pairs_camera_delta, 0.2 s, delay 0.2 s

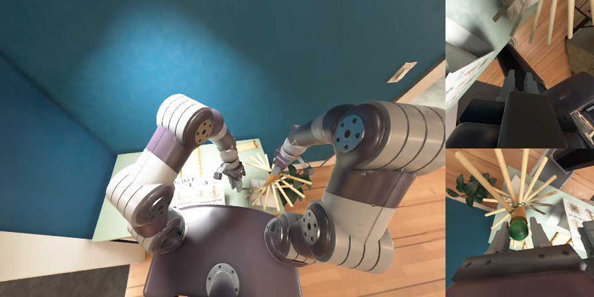R 245 90 650, -1 58 82, -76 52 -38, 42. L 62 171 658, 22 86 46, 65 22 -73, 24. Base. Camera 930, 0 -57 -82

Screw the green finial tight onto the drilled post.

R: position x=+0 y=-2 z=+2 | L: position x=+0 y=+0 z=+0 | base forward=+0 left=+0 turn_left=+0.0
